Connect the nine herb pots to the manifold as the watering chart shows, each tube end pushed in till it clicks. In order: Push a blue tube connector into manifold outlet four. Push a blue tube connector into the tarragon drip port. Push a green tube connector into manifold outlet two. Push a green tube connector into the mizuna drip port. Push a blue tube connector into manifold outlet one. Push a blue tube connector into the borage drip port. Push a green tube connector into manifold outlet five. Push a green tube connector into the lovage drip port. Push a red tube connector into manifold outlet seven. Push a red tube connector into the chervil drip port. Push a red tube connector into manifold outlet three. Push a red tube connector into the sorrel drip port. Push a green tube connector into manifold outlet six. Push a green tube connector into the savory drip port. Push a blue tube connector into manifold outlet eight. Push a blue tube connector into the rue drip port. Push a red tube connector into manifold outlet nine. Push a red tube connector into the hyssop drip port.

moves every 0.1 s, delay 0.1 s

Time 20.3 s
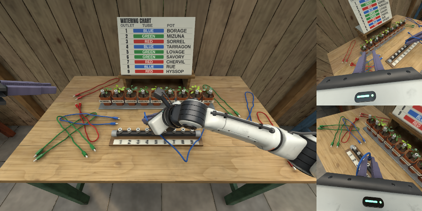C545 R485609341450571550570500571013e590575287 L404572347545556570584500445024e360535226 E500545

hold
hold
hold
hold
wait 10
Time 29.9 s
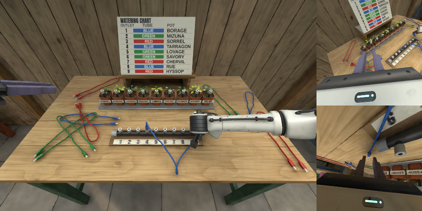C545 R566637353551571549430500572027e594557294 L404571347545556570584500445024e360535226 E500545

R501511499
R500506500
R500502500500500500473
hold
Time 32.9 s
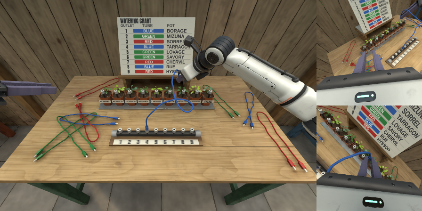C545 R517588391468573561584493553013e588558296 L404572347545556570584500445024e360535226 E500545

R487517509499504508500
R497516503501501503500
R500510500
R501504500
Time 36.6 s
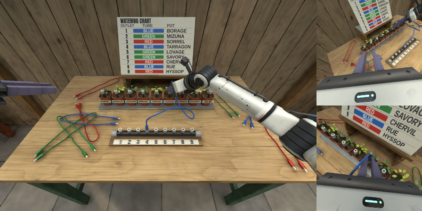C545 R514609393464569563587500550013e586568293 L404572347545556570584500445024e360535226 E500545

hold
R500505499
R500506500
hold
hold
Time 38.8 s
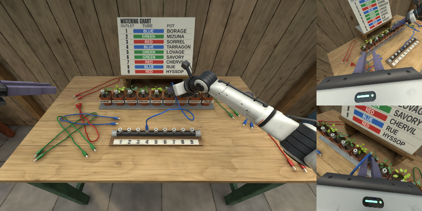C545 R514611394462565566587500550013e587571292 L404572347545556570584500445024e360535226 E500545

R501514499
R501514500498500499500
R501515500499500500500
R500501501499500500500
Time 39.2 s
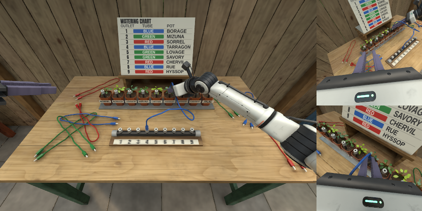C545 R514611394461563568587500550012e588572291 L404572347545556570584500445024e360535226 E500545

hold
hold
hold
hold
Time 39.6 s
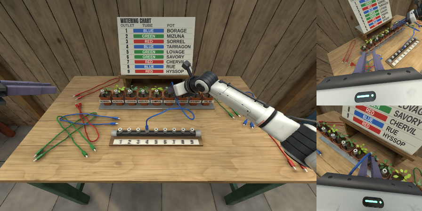C545 R514610394462564566587500550012e587571291 L404572347545556570584500445024e360535226 E500545

R500501501500500500514 L498504501500502504500
R501501500500500500512 L496508501500504510500
R503497496 L492515502501509519500
R505492492 L488522503501513526500
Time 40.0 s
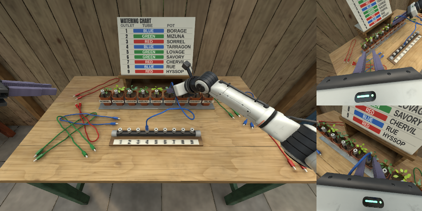C545 R514610393462565566587500550026e588571290 L402575347541562567578514439024e360535228 E500545

R507486488 L485527503500517530500
R508482486 L483530503498519532500
R507474487 L481533504497520531500
R506466489 L480534504496520530500
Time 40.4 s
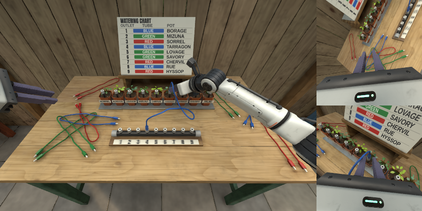C545 R518602387462564566587500550024e594569288 L395588349526579556545542421024e360537238 E500545

R504457492500500500500 L479535504495521529500
R503452494 L480535504494523528500
R504449494499499500500 L480536504492524527500
R509451492497499500500e507472506 L480536504491524526537e507504528
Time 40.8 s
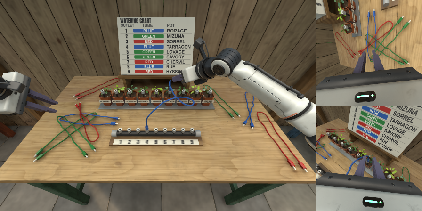C545 R520581384462564566587500550024e597561290 L386604351506591542495542410024e363539250 E500545

R523457486493498500500 L482536504490524525500
R537467478490497500500 L483535504489524524500
R548480474489496501500 L485535502487524522500
R553492473490496501500 L487533502487522519500
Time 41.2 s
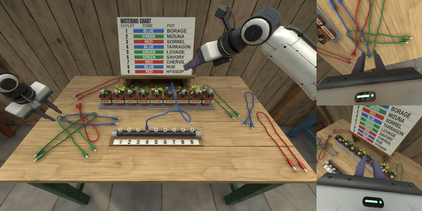C545 R537566374459573555584508553024e607551287 L378622352484595525446513417061e368543263 E500545

R555499472493496501500 L491528502491516513500
R555502471497497502500 L494522501494509508500
R555502471501499502500 L497514500497504504500
R556501473505500502500 L499507500
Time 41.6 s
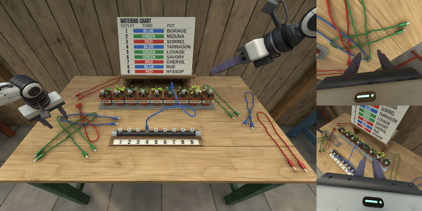C545 R558566363455573552582511555024e622551270 L375630353476595519436500423061e372546269 E500545

R555501473509500502500
R553501473512501502500 L500501500
R550503474513502501500
R545505476512502501500
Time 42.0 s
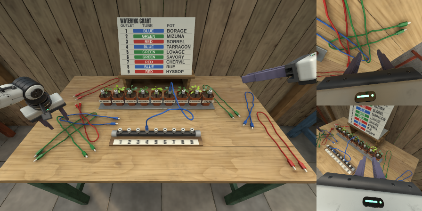C545 R581567351454562564583504555024e635540238 L375630353476595520436500424061e372546270 E500545

R532510484509501501500e502457457
R520514493505501500500
R509513498502501500500
R503509499
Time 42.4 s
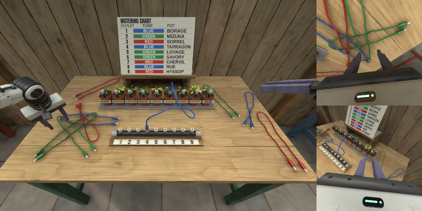C545 R591572346455556570584500554024e635528226 L375630353476595520436500423061e372546269 E500545

hold
R500501500
hold
hold
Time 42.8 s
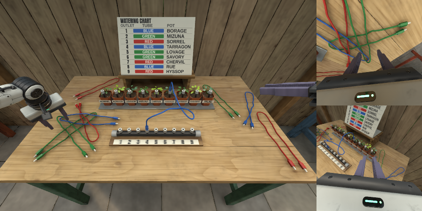C545 R591573346455556570584500554024e635528226 L375630353476595520436500423061e372546269 E500545

hold
hold
L497504502500501500460
L493509503500502500460
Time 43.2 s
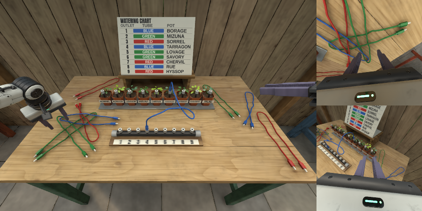C545 R591573346455556570584500554024e635528226 L375631353476595520435500424061e372546270 E500545

L492514504500503500460
L493516504500502500460
L496517503501501500478
L497516501
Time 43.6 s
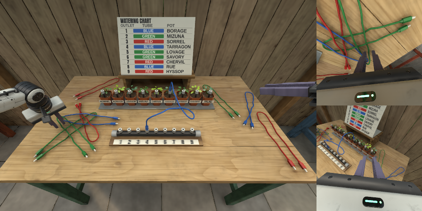C545 R591573346455556570584500554024e635528226 L372638354477595521433500426021e374549271 E500545

L498513500e502500503
L500510500e502500503
L500505501500500500500
L500502500500500500486
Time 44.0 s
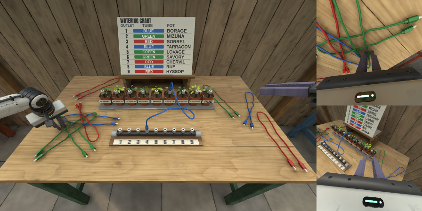C545 R591573346455556570584500554024e635528226 L371641355477595521433500426014e374550272 E500545

L500502501
L501502501
hold
hold
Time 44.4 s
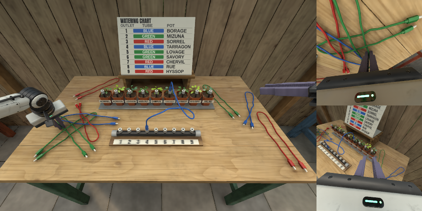C545 R591573346455556570584500554024e635528226 L371641355477595521433500426004e375550272 E500545

hold
L500499503
L498495504
L494488507
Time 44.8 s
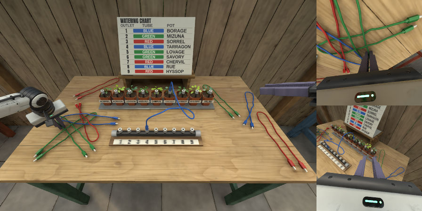C545 R591573346455556570584500554024e635528226 L371640356477595521433500426004e375549272 E500545

L489483510
L482481515501500502500
L476481520502500503500
L472481524503500504500
